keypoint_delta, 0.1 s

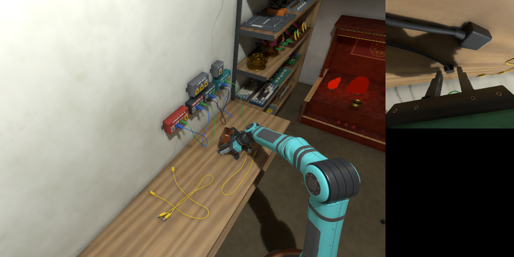R 114 1016 895, -73 67 9, -13 0 -99, 35. Camera 1037, -4 68 73, 100 6 0

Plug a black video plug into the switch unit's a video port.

R500504499
